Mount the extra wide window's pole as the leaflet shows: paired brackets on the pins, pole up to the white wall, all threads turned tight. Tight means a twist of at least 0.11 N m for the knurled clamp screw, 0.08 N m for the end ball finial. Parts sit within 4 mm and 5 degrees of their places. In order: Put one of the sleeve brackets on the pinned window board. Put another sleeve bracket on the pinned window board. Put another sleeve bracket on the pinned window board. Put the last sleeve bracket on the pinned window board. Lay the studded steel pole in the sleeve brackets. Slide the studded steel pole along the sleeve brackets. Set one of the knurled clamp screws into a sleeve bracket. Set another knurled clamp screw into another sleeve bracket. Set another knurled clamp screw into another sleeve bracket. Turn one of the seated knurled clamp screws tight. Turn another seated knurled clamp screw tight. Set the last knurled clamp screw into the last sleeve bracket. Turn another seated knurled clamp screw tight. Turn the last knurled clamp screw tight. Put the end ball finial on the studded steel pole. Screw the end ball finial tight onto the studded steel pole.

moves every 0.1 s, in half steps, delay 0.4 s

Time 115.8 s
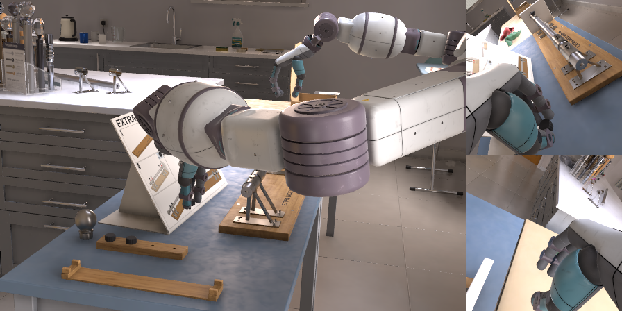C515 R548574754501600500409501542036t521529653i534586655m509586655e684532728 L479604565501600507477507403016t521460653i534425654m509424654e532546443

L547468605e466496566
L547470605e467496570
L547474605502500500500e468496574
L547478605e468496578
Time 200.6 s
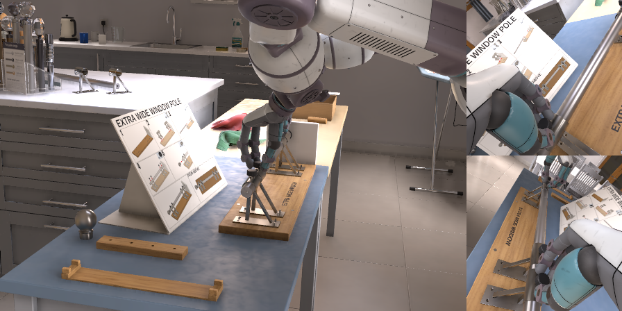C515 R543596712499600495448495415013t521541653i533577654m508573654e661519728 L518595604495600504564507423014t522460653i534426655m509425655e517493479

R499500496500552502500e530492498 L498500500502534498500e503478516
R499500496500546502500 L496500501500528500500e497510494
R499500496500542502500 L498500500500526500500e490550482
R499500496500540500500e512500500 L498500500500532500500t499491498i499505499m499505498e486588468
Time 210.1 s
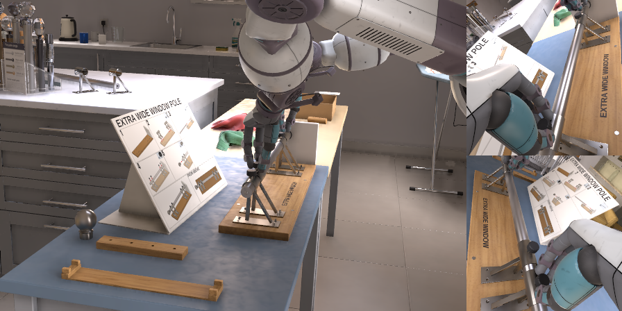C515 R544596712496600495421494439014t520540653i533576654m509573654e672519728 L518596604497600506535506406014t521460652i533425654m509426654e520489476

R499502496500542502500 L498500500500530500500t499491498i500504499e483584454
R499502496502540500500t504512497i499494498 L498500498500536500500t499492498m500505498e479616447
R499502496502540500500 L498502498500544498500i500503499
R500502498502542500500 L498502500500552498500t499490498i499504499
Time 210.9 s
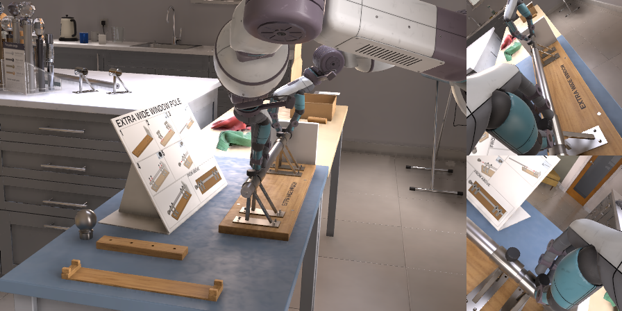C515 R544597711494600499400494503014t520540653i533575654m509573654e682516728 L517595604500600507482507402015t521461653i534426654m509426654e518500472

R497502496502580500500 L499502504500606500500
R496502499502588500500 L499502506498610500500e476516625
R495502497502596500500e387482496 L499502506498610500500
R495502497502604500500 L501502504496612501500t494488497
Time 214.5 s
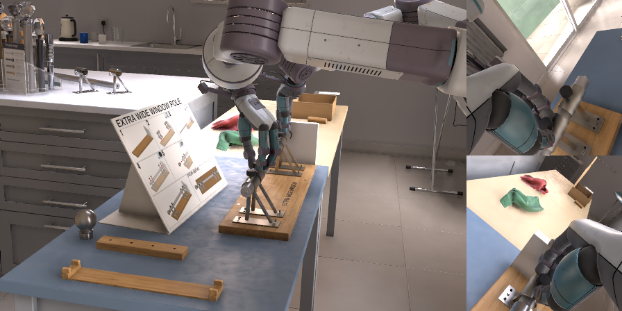C515 R544597711501600506505494600015t521540653i533576654m509576654e640504722 L517596605504600496433506574015t521460653i534424655m509427654e509512527

L500500500500514502500t495486496m500503499
hold
Lt494486496
Rt506509498
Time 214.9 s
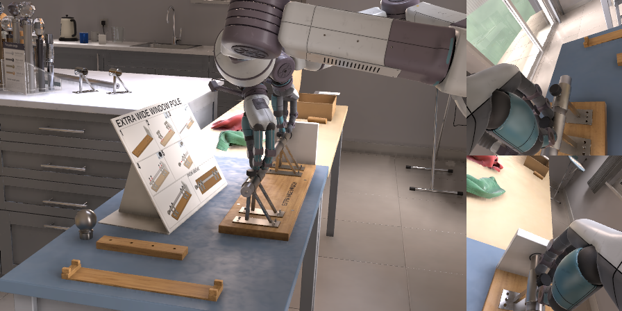C515 R543597711503600505551494586014t517541652i533575654m508575654e628506718 L518596605503600495466506594014t525460653i534423656m509429654e510510531

Rt503504499i500498499m500497499
Rt499500500i500501500m500501500 Lt493486496
R498498500500502500500t500499500
Rm500501500
R500500500500480500500t501499500i500501500m500501500 Lt492486495
R502500500500450500500t503499501i500502501m501500500
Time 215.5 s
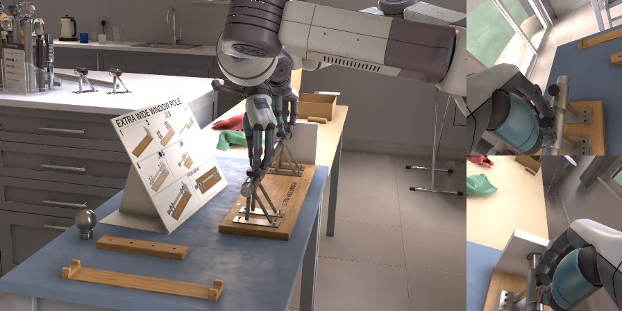C515 R543597711504600505554493584015t519540652i534576654m508576654e627506717 L518596605502600495469506595013t525460653i534423655m509429654e511509532

R504500499500432500500t504504500i500499500m500497499e559488519
R504500499500428500500t503510498i499496499m500494498
R502500500500448502500t502514496i499494498m500493497
R500500500500474502500
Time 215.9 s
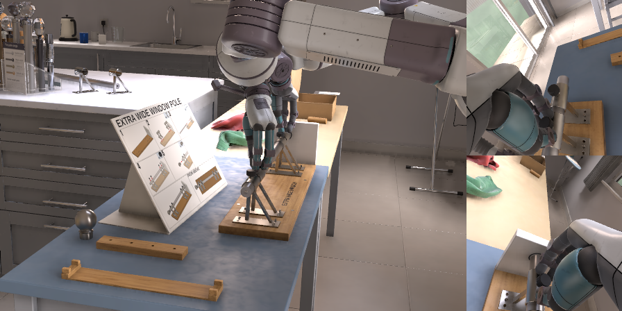C515 R543597711504600505546493589018t518539652i533578654m508578655e627506718 L517596605502600495469506595013t525460653i534423655m509429654e510509532

R498500500t499512497i500494499m500494498e511494502
R498500500500500500500 L498500498
R498500500500516500500t498512497 L498500498
R498500500500534500500i499495498
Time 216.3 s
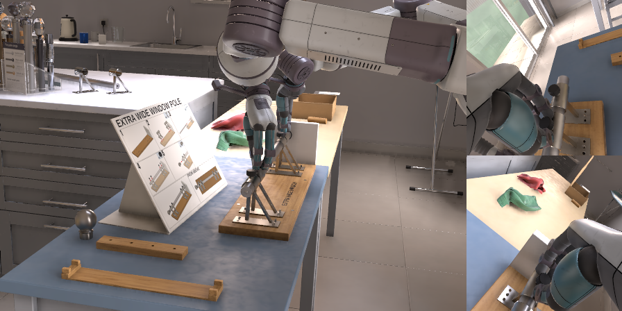C515 R544597711501600506506493600014t523541653i533577654m509575654e639504722 L518596605502600495469506595013t520459653i534423655m509429654e511509532

R496502501500554500500e446506484
R496502501500566500500
R498500500500568498500e446510482
R498500500500558498500i499498500
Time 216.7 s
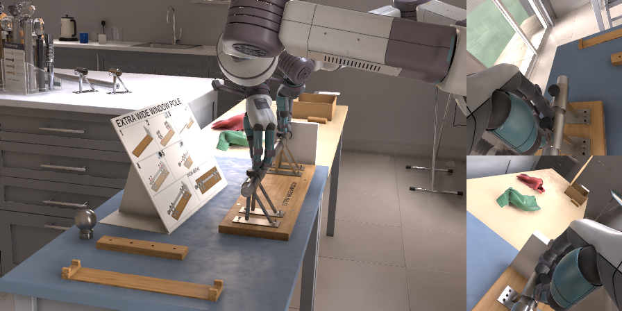C515 R544597711501600506512493599014t522541653i534576654m509575654e639504721 L518596605502600495469506595013t520459653i534423655m509429654e510509532

R500500500500538498500
Rt507511497m499491496
R500500500500504500500
R500500500
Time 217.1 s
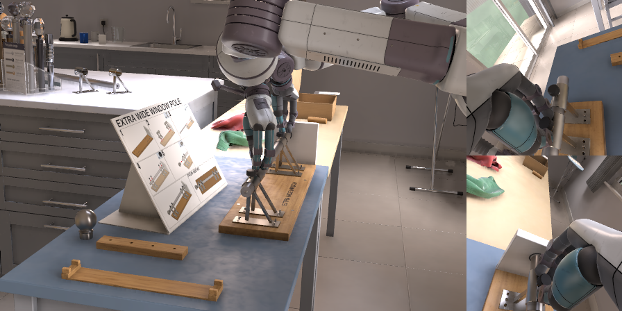C515 R543597711504600505553494585014t516541652i534574653m509577655e628506718 L517596605502600495469506595012t519459653i534423655m509429654e511509532

Rt506510497m500493497
Rt503504499i500498499m500497499
Rt499500500i500501500m500501500
Rt500499500
Rm500501500
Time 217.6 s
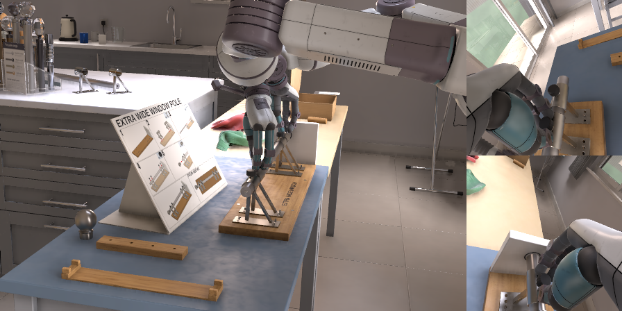C515 R543597711505600504562494578014t517541652i534575654m509576654e625507717 L518596605502600495469506595012t519459653i534423655m509429654e511509532

R500500500500480500500t501499500i500501500m500501500
R500500500500452500500t505500501m500499500e533484510
R502500500500432500500t506505500i500498500m500497499
R504500497500428500500t505511498i499495499m500494498
R502500500500448502500t502515496i499494498m500493497e550490515 Lt498488496
R500500500500476502500t500513496i499494498
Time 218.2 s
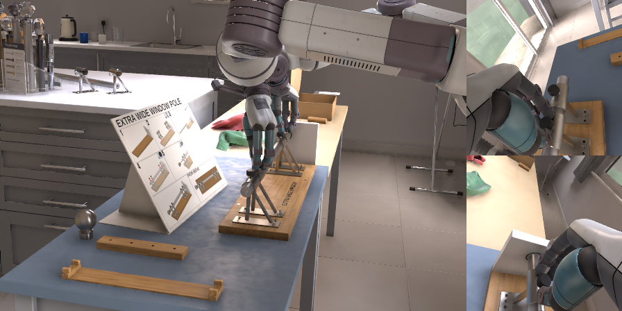C515 R543597711504600505555494583018t516539652i534577654m509578655e626507717 L517596605502600495469506595012t519459653i534423655m509429654e511509532

Rt498513496i499493498
hold
R498500500500514500500t497513496
R498500502500534500500
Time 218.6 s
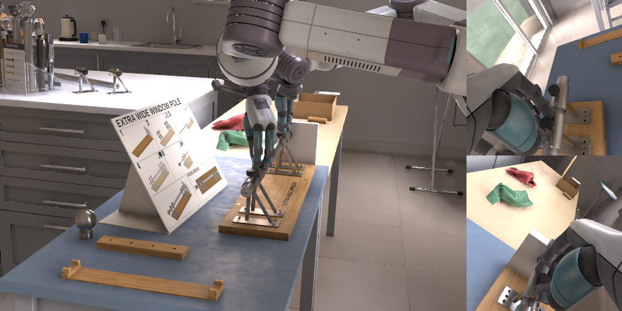C515 R544597711502600506516494598014t522541653i534576654m509576654e636504721 L518596605502600495469506595013t519459653i534423655m509429654e510509532

R498500500500554500500
R498500500500566500500e443508481
R498500500500566498500
R498500500500558498500t501510497i499497499m500494498
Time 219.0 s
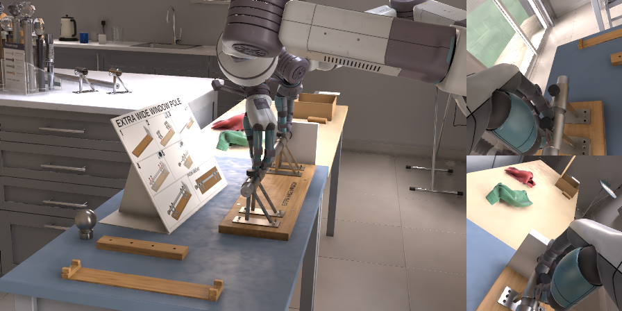C515 R543597711502600506522494597014t521541653i534576654m509576654e636504720 L518596605502600495469506595013t519459653i534423655m509429654e510509532

R500500500500538498500t504508498i500499500
Rt506510498i500499500m499492498 Lt499487496i499511496m500502499
Rt507511497i499498499m499491497
Rt506513497i499497499 L500500498500502500500
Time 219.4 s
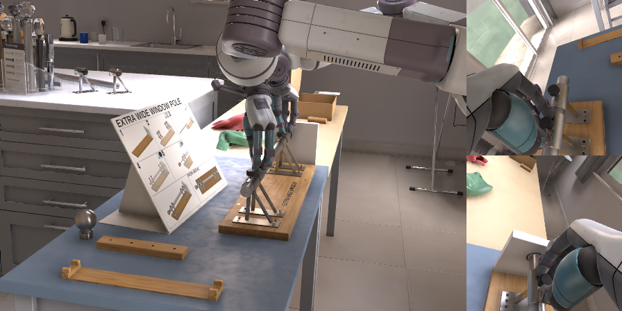C515 R543597711504600504562494578013t515542652i534573654m509578654e626506717 L517596605502600495469506595013t519459653i534423655m509429654e511509532

Rt505511497m500493497 Lt500489497i498509497
Rt502505499i500498500m500497499 Lt500495499i499504499m500501500
Rt500499500i501500500m500501500 Lt499500500i500499500m500499500
Ri500501500 Lt500501500
Rt500499500m500501500 Li500499500m500499500
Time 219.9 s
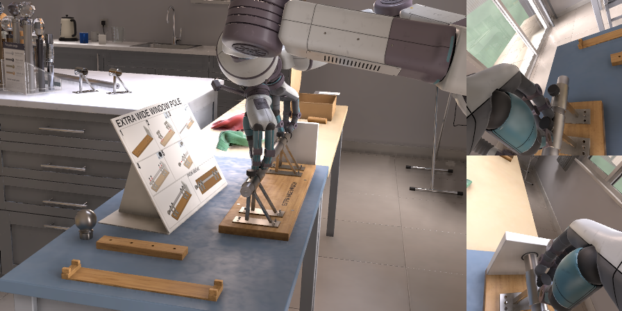C515 R543597711506600504570493571013t515542652i534574654m509577655e623508716 L518596605502600495469506595012t519459653i535424655m509429653e511509532

R500492498t500499500i499501500m500501500 L498494498t500501500m500499500
R500484498t501500500 L499484494t500500499
R499470494500490500500t500497500i500504500m500503500 L498472478502494502500t500503500i500497500m500496500
R497460486500476500500t502492501i500508500m500506500 L495462454505484503500t501507500i500494500m500489500
R495458476500464502500t504491501i500510500m500507500e521468502 L486464429507476505500t502510500i499491500m500485501e494478409
R494464469500454502500t505493500i500507500e525466503 L476470411509470506500t502512500i499490500m500486501e495476389
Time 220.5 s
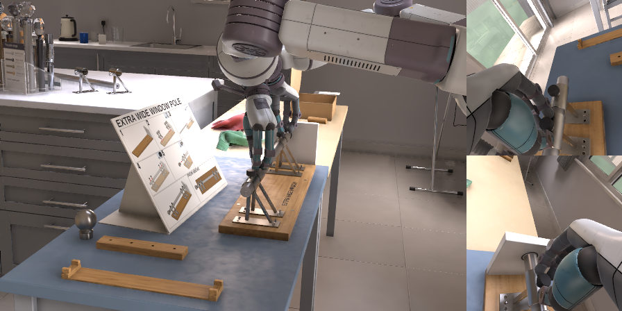C515 R543596711506600504570493571017t515540653i534576654m509579655e623508716 L517596605502600495470506595016t520461653i535422655m509428654e511509532

R493474463498446500500t504496500 L465478403509466506500t501511500i499489499m500489500e500486378
R492482459498440500500 L450482402510464508500m500492500e508492374
R492490457498438500500 L435490407508464509500i500495500e511498382
R491494455498438500500 L424494415508462509500e514504395
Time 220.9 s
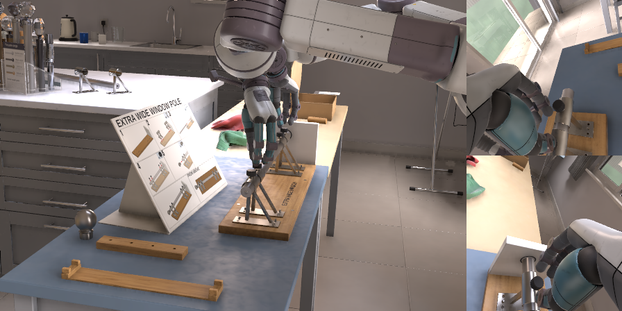C515 R542590709504600504559494580030t517534653i534583654m509584655e626504717 L516589597500600498461502592031t520468653i534416655m509418654e510505520

R487490456496440501500 L414490425508462511500e517498411
R490498457496442501500 L409500430507462513500e516504426
R492504457496442501500 L407506441507464513500e512508447
R489502455496440501500 L407504453505466513500
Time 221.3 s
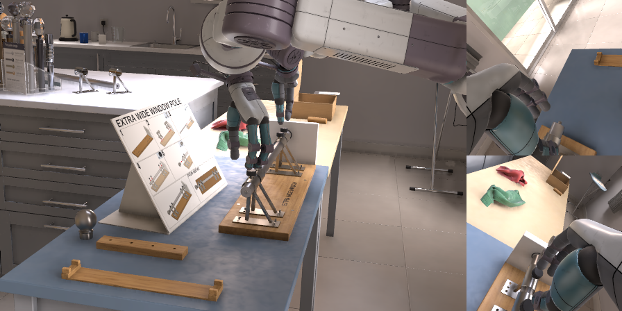C515 R541586700502600505522495598036t521530653i534586654m509587655e631499718 L507586577494600504439493579053t521479653i534406654m509406654e511503495

R491512455496438499500 L405512462505466513500
R487512456496436501500e535512512 L398514467503464514500
R488518458496436501500e537508511 L395522474503464514500
R488520458496436501500 L395524482503464516500
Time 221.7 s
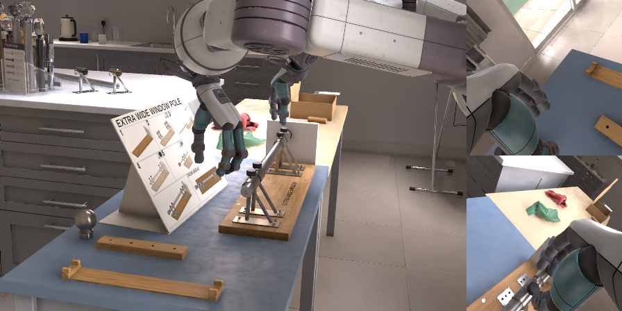C515 R538584691500600504479496598036t521530653i534586654m509587655e637497720 L488585563484599507421483559054t521479653i534405655m509405655e515504479

R492528461496438499500 L394532490501464516500e488516533
R491528463496438499500 L394532502499464516500e487512547
R492534471496442499500 L399538514499464516500e482520563
R494536479496448499500 L403548523499464516500e481532571
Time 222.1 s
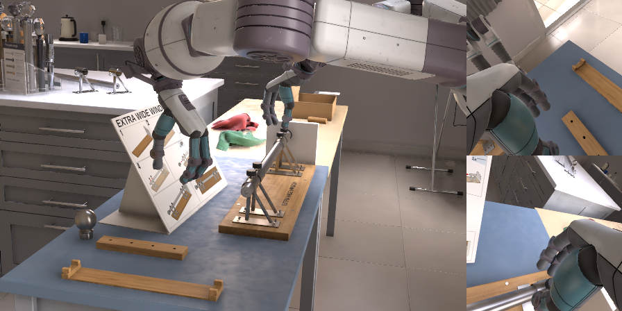C515 R536586682500600502438498579036t521530653i534586654m509587655e644499722 L467587555475597504411475537054t521479653i534405655m509405655e515507477

R495528487496460501500 L409548534499466516500e480538583
R496520493496472501500 L419552542497468515500e484540595
R499512496498486500500 L428554551497468515500
R500506500498494500500 L435556555497468515500
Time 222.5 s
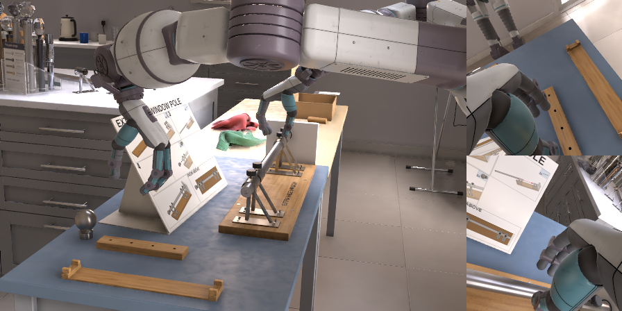C515 R534592673501600501411500545036t521530653i534586654m509587655e649502724 L445594553466594497407466513054t521479653i534405655m509405655e512511486

L451548550496476513500
L467534537496484509500
L484516522497492507500
L496506511
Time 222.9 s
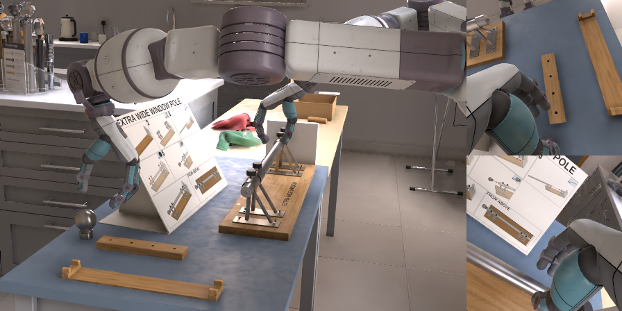C515 R534596671501600500403501524036t521530653i534586654m509587655e651504724 L427604560460590486410458491054t521479653i534405655m509405655e508520505

hold
hold
hold
hold
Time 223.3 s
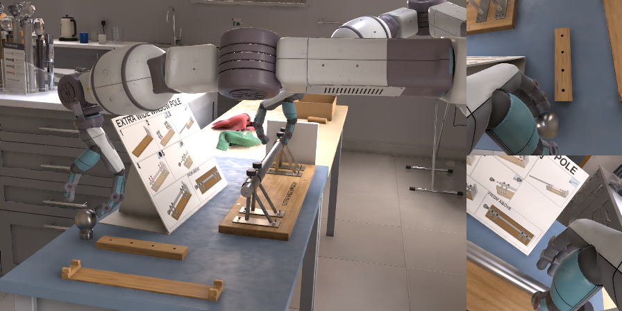C515 R534597671501600500403501523036t521530653i534586654m509587655e651505725 L419611567458588478414453480054t521479653i534405655m509405655e508528521

hold
R500502500 L500500502
hold
hold
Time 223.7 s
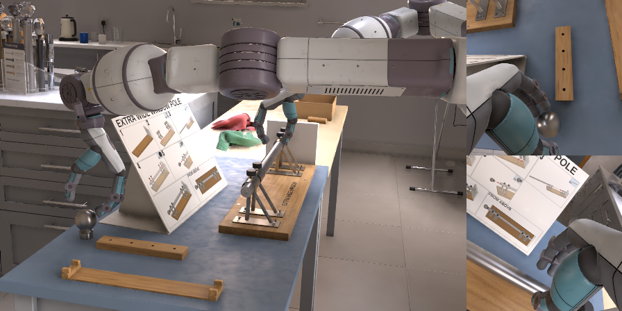C515 R534596671501600499403501523036t521530653i534586654m509587655e651505725 L419612567457587478414452480054t521479653i534405655m509405655e508528521

hold
L498508498502498500500
L498514498
L498524498
L500530498
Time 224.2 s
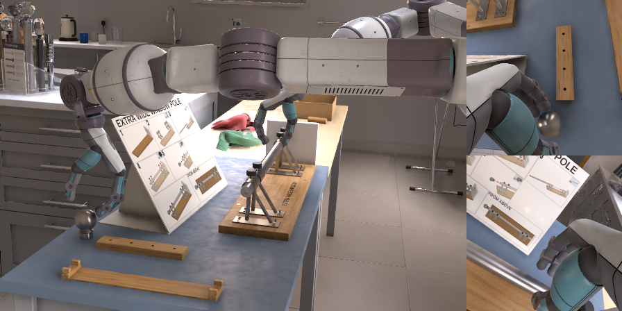C515 R534597671501600499403501524036t521530653i534586654m509587655e651505725 L419612568457587478414452480054t521479653i534405655m509405655e508528521

L500534498e502514508
L500532498
L500522500
L500516500t500497500i500502500m500502500
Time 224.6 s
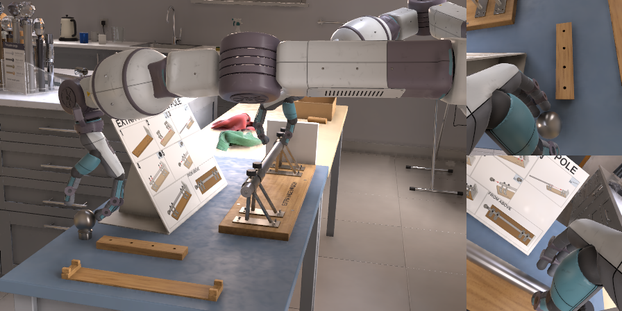C515 R534597671501600499403501524036t521530653i534586654m509587655e651505725 L419615567457588478415453478054t521479653i534405655m509405655e508530522

R500500500 L500508500t500494500i500506500m500505500
hold
Lt501500500i500506500m500505500
Lt500501500i500502500m500505500
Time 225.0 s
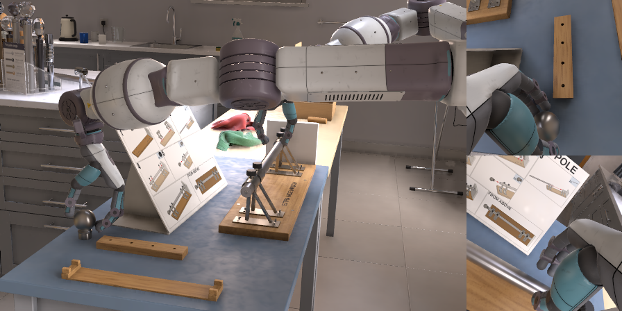C515 R534597671501600499403501524036t521530653i534586654m509587655e651505725 L419621567457588478415453479054t521479653i534405655m509405655e508533523

Li500501500m500505500
Li500502500m501500500
Lt501492499i500505499m500502499
Lt501486498i499507498m500504498
L500496500t501482497i499509498m499507498
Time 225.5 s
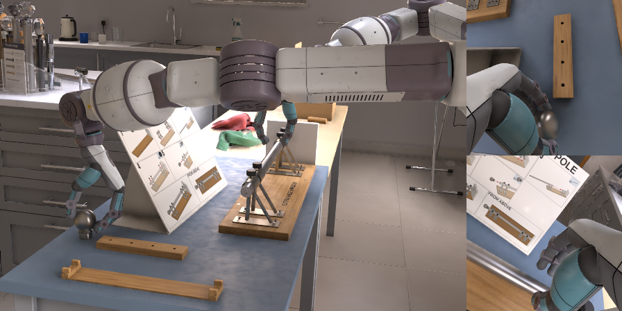C515 R534597671501600499403501524036t521530653i534586654m509587655e651505725 L419622567457588478415453479046t521477653i534411655m509411655e508534523

L500490500m500507498
L500478500t502483497i499510498m500508498
L500470500
L500466500
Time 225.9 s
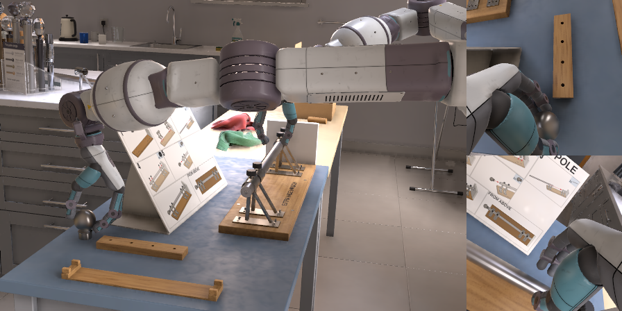C515 R534597671501600499403501524036t521530653i534586654m509587655e651505725 L419622567457588478415453479044t521477653i534412655m509412655e508534523

L500470500
L500482500
hold
hold
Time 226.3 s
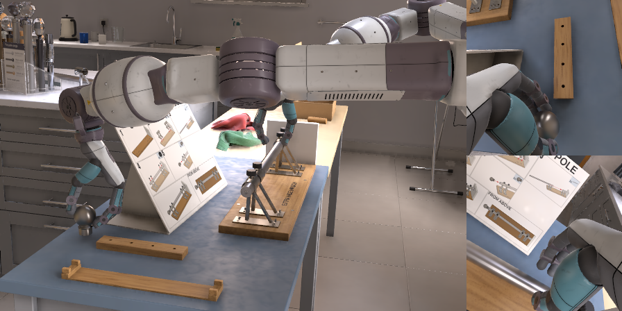C515 R534597671501600499403501524036t521530653i534586654m509587655e651505725 L419618567457588478415453479042t521475653i534413655m509413654e508532522

hold
hold
hold
L502498498
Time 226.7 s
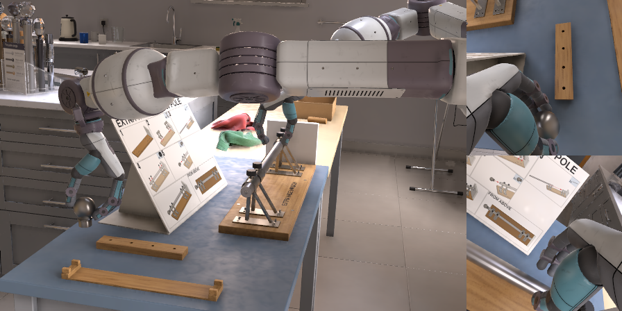C515 R534597671501600499403501524036t521530653i534586654m509587655e651505725 L419614567457588478415453479042t521475653i534413655m509413654e508530521

hold
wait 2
R500508500 L500490498501492504500t502480496i498511498m499509497
R502518500 L498480492500484510500t503475494i498513497m499512496e497474472
R502526500 L495464485500472520500t503474494i498514497e498454447
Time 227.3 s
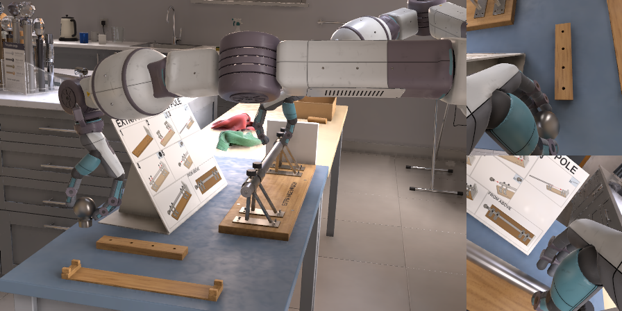C515 R534597671501600499403501524036t521530653i534586654m509587655e651505725 L419614567457588478415453479042t521475653i534413655m509413654e508529520

R502528502 L496454478501462526500t503473494i499515497m500513496e501444431
R502526502 L497452474506456529500e503442422
R502522500t500503500i500499500m500497499 L497458476508454531500
R500512500t500506500i500496500m500494499 L495462476512452532500
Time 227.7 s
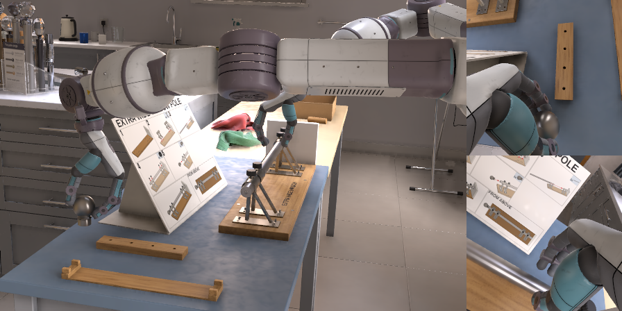C515 R534599671501600499403501524036t521530653i534586654m509587655e651506725 L418612566455586476417450474042t521475653i534412655m508413654e508527518

Rm500494500 L500470478516452531500
Rt500505500i500496500m500495500 L500472478523452532500
Rt500499500i500496500m500495500 L502474481529452531500e517466421
Ri500496500m500499500 L505476485534454528500e521470420
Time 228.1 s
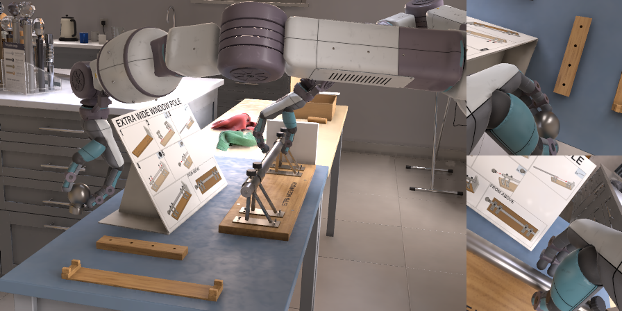C515 R534604671501600499403501523036t521530653i534586654m509586655e650508725 L417603561448577463441436451041t522475653i535413655m509413654e508516503

Ri500496501 L510480488538458525500e523480420
Rt501506499i499499500m499497499 L511478492543462524500e526486415
Rt502516496i499495498m499492497 L517486491547464521500
Rt503524493i498490496m499488495 L517482495550466517500
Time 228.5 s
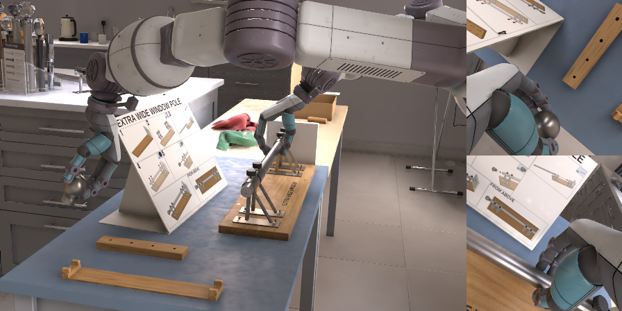C515 R534605671501600499403501524026t521534654i534581654m509580655e650509725 L417597556446570454477435427041t522475653i535413655m509413654e511509488

Rt503525492i498488496m499487495 L522488498551472512500
R500498502 L527490501554476508500
R501500506 L533492502560480505500
R502500510t502524492 L540490504563482500500e542544414
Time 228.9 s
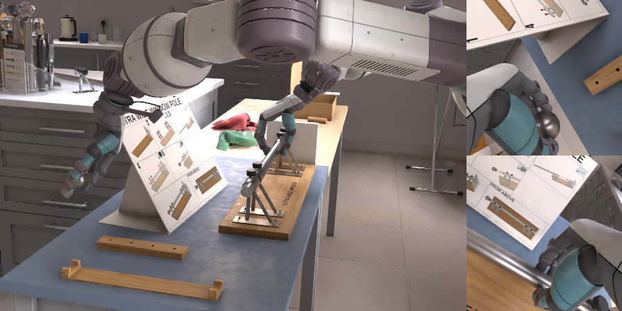C515 R534605671501600499403501524024t521535653i534580655m509580655e650509725 L419593555446574459511458410041t522475653i535413655m509413654e517505472

R502500512 L542494504558488495500
R502500512 L527496505538494497500
R502502512500502500500 L511504502
hold
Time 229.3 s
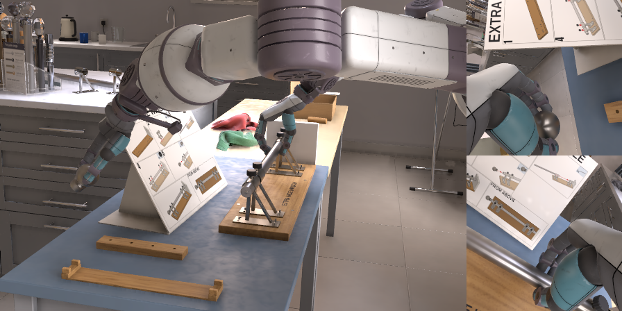C515 R534605671501600499403501523022t521536653i533579654m509579654e650509725 L424591556447581476529490405041t522475653i535413655m509414654e524512454

hold
R502500510
hold
Rt499524493
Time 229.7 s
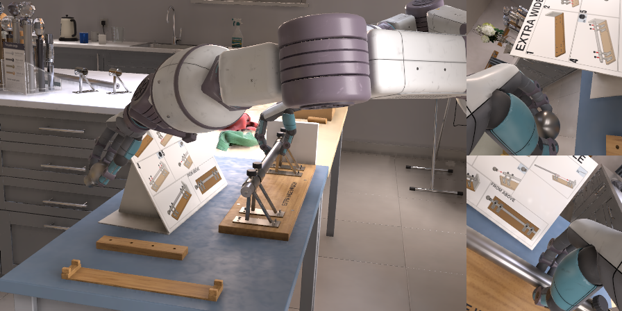C515 R534605672501600499403501523022t522537653i533579654m509579654e650509725 L431590557449586501536522409041t522475653i535413655m509414654e530518444

L501500504m499512496
hold
Li497515496
hold
Rt498524492i499489497
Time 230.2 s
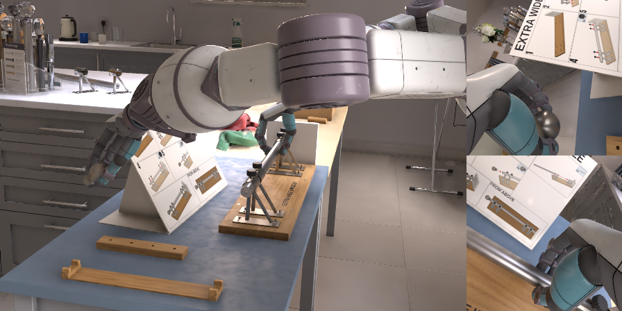C515 R534605672501600499403501523022t523537653i533579654m509579654e650509725 L430590557449586500536522409041t522475653i535413655m509414654e530518444

L502498502
L523500502510506500500
L551500502527516501500
L569502499535522503500
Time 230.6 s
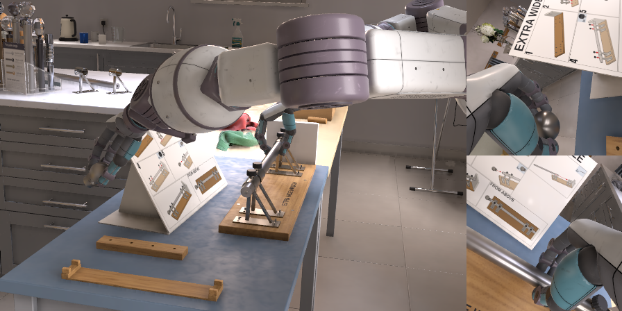C515 R534605672501600499403501523022t523537653i533579654m509579654e650509725 L430590558449586500536522409041t522475653i534413655m508414654e529518444

L573500500539522502500
Rt497524492 L574502504539522501500
L575504506539522501500
L575504506537520501500
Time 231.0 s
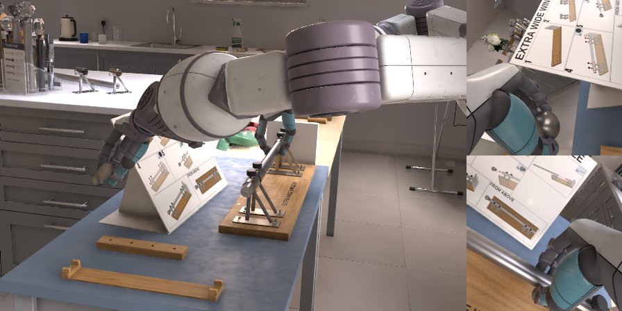C515 R534605672501600499403501523022t523537653i534579654m509579655e650509725 L437590559449585514529532410041t522475653i533413655m508414654e532520440

L574508504536520499500
L559504501529518494500e517512482
L538504499520514488500e507510493
Rt496524492i498490497m500487495 L532504496518514478500e505506495
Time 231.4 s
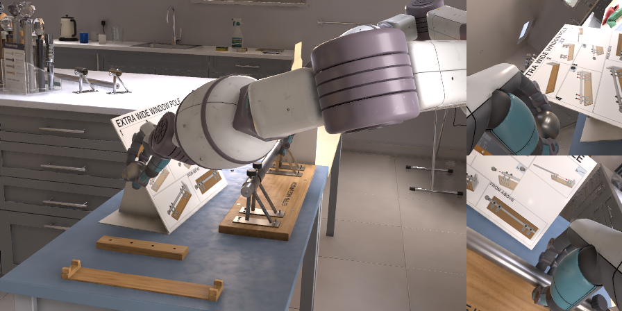C515 R534605672501600499403501523022t523537653i534579654m509579655e651509725 L452590560451576543515556418041t522475653i533413655m508414654e541522430

L541504490520516468500e505502495
L550504484523520459500t501473494e509506492
L553510481522522455500e505514495
L553512481523524451500e504526497
